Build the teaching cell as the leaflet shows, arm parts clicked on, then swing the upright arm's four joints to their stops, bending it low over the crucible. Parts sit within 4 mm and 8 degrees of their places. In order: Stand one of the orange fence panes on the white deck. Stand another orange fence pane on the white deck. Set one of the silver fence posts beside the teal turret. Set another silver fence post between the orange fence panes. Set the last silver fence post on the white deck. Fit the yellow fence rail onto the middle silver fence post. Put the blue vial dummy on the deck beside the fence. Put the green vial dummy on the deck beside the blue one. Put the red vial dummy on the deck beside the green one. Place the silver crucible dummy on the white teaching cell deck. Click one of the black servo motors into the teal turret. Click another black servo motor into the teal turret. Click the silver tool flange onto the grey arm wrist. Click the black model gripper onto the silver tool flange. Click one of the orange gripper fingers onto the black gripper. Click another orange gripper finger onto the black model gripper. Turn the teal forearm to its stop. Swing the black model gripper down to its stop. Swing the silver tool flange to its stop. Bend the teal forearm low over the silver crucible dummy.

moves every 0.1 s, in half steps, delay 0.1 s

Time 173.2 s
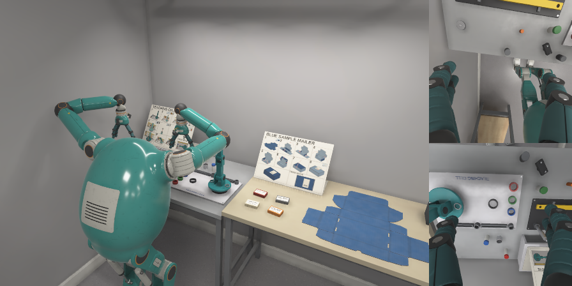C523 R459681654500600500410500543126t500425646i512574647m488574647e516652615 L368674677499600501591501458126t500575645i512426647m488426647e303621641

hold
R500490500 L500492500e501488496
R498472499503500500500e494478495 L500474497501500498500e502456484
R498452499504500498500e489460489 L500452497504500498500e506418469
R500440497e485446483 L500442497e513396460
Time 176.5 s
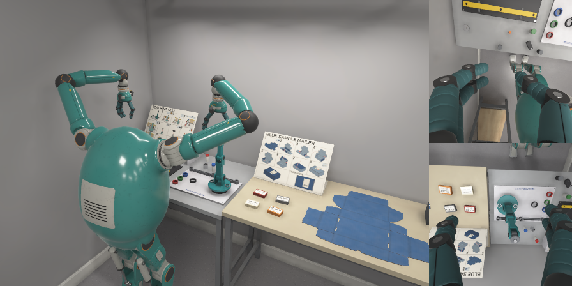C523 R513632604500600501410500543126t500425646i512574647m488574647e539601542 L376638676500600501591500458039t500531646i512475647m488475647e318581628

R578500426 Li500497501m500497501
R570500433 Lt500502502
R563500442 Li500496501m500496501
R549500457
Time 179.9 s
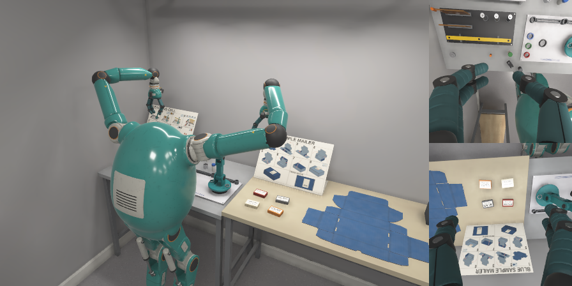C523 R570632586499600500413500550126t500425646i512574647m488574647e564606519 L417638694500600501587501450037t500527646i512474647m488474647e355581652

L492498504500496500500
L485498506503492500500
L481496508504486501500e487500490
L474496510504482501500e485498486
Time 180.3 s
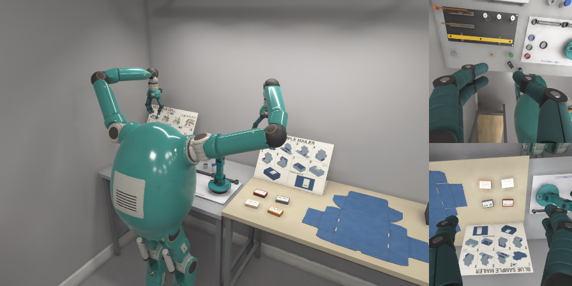C523 R570632586499600500413500550126t500425646i512574647m488574647e564606519 L414638696500600502590501456037t500527646i512474647m488474647e353581651

L467496513504478498500e480502487
L462496513504474498500e474504485
L456498514506470499500e474506485
L453500514504468498500e471510485
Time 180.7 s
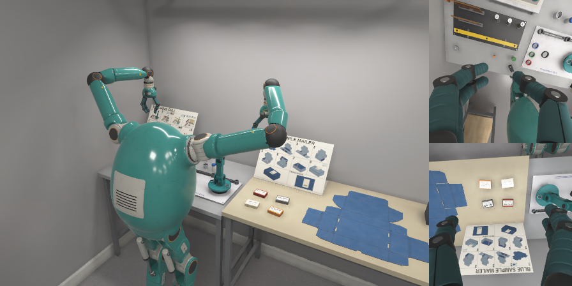C523 R570632586499600500413500550126t500425646i512574647m488574647e564606519 L407637698500600505596501471037t500527646i512474647m488474647e349582648

L452504516504466498500e468514486
L451506515504464495500e467516484
L449510514504462495500e465518486
L450514512501460496500e466522489
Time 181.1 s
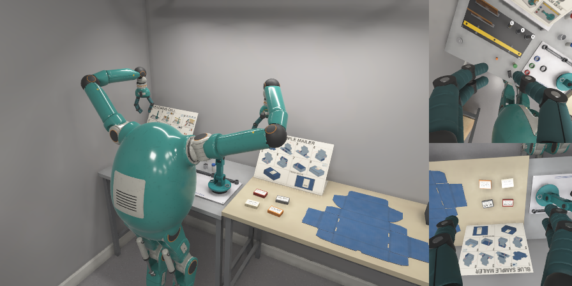C523 R570632586499600500413499550126t500425646i512574647m488574647e564606519 L395638702502600509600498501037t500527646i512474647m488474647e340586644

L454520510499460494500e469524491
L458528508499460494500e469528494
L463528509498460496500e471530498
L469532507496462495500e473532502
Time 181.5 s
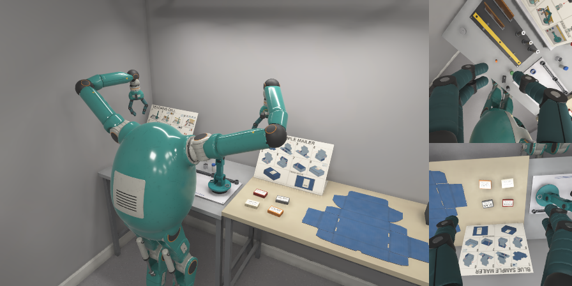C523 R570632586499600500413499550126t500425646i512574647m488574647e564606519 L385643704504600509595493531037t500527646i512474647m488474647e333592643

L476538504495464494500e477536507
L484540505494466495500e480536510
L492542504492466497500e485536516
L499540504492468497500e489534517
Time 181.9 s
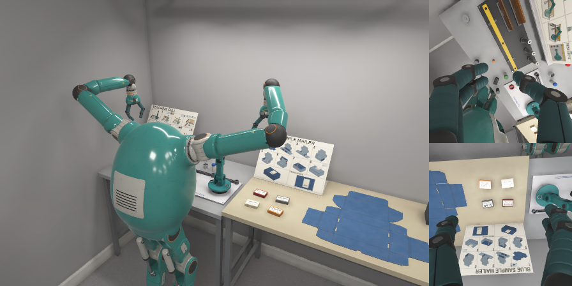C523 R570632586499600500413500550126t500425646i512574647m488574647e564606519 L381652704507600506583491555037t500527646i512474647m488474647e329600645

L506540502494472498500e492534519
L510540500493474499500e496532522
L514534501494476501500e498526522
L518534499494478501500e503522522
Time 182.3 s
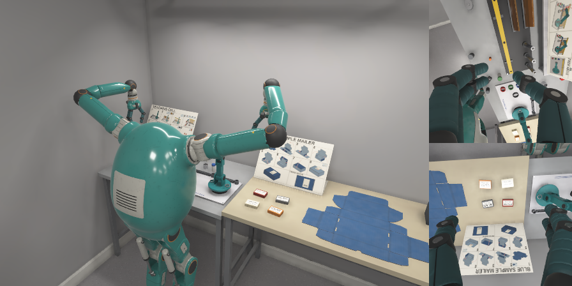C523 R570632586499600500413500550126t500425646i512574647m488574647e564607519 L383660705507600503572493569037t500527646i512474647m488474647e328605648

L521532499496480502500e506518522
L521528499496482502500
L520522498498484503500
L520520498496486505500
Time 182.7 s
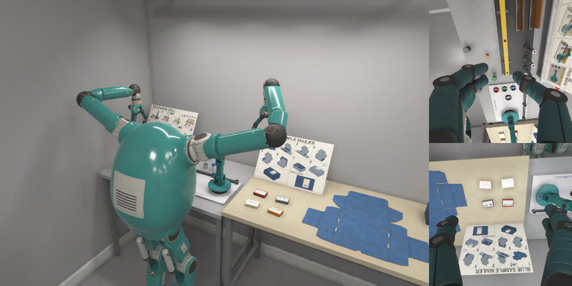C523 R570632586499600500413500550126t500425646i512574647m488574647e564606519 L388667704505600500560496580037t500527646i512474647m488474647e329610654

L518516499498488506500
L516514499499490504500e512500514
L514512498500492503500
L515510497500492503500
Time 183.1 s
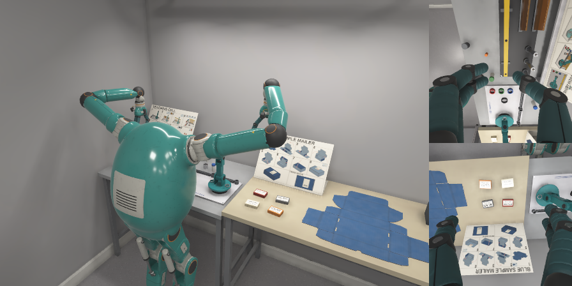C523 R570632586499600500413500550126t500425646i512574647m488574647e564606519 L391670704502600500554499584037t500527646i512474647m488474647e332611658

L511508499500492503500
L506506499500494503500
L504504498
hold
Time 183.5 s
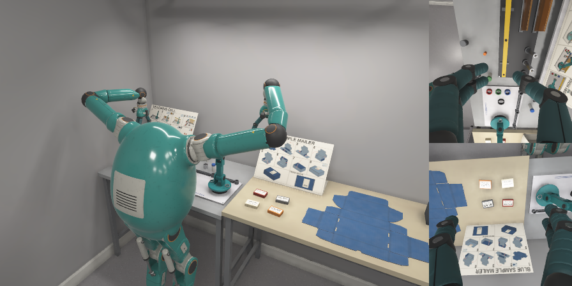C523 R570632586499600500413500550126t500425646i512574647m488574647e564606519 L393671704500600500550500587037t500527646i512474647m488474647e333611659

hold
L492512514
L485524529
L479534540
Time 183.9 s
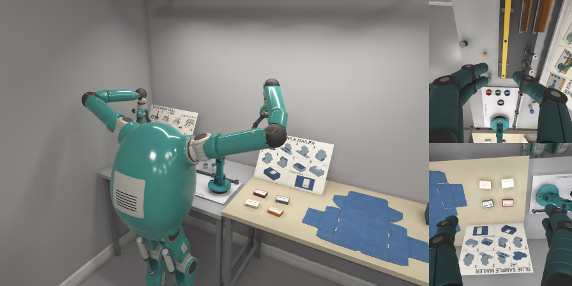C523 R570632586499600500413500550126t500425646i512574647m488574647e564606519 L391674706500600500550500587037t500527646i512474647m488474647e333612660

L476540544
L470550552e511504511
L464558563e516510522
L460560571
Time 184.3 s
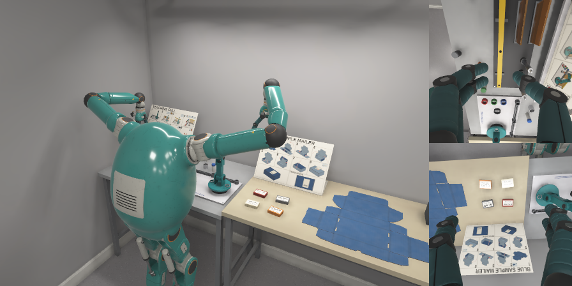C523 R570632586499600500413500550126t500425646i512574647m488574647e564606519 L386683716500600500550500586037t500527646i512474647m488474647e334613662

L459564569500498500500
L460566568
L463564567
L467562558
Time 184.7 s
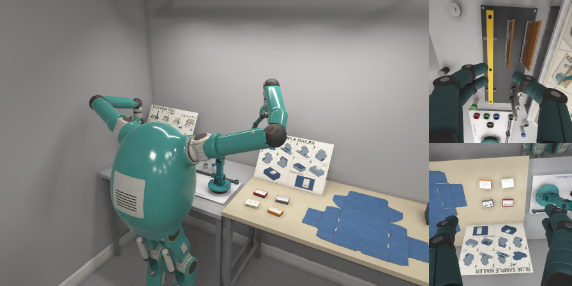C523 R570632586499600500413500550126t500425646i512574647m488574647e564606519 L376698733500600499550501587037t500527646i512474647m488474647e341620671

L473556548
L481548534
L487542523
L493536512
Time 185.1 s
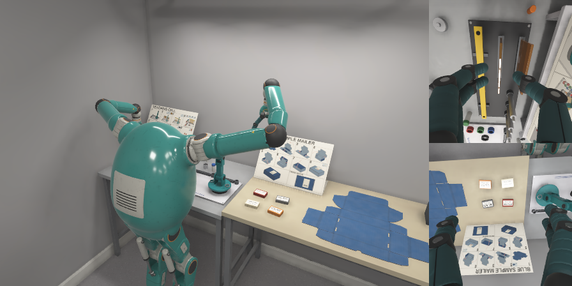C523 R570632586499600500413500550126t500425646i512574647m488574647e564606519 L371708740499600499550501587037t500527646i512474647m488474647e344625675

L498530503
L500518500
hold
hold
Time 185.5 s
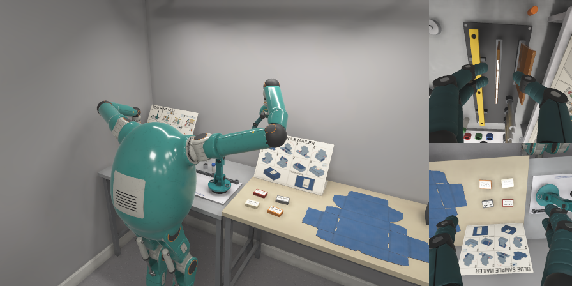C523 R570632586499600500413500550126t500425646i512574647m488574647e564606519 L370713741499600500550501587037t500527646i512474647m488474647e346628676

hold
L490508500502500501500t500494500i500505500m500505500
L483516499503500502500
L486526499t500494500i500505500m500505500
L494532501t500494500i500505500m500505500
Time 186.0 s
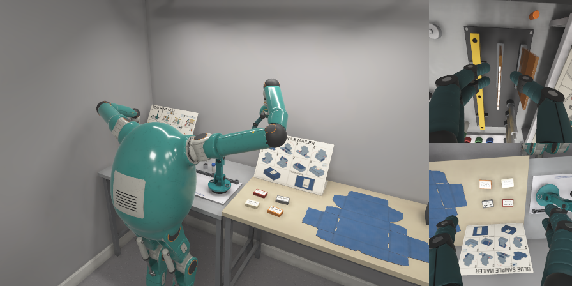C523 R570632586499600500413500550126t500425646i512574647m488574647e564606519 L368715741498600501550500587028t500523646i512477647m488477647e345629676

L500532500t500494500i500505500m500505500
L500528500t500494500i500505500m500505500
L500520500t500494500i500505500m500505500
L500514500t500494500i500505500m500505500
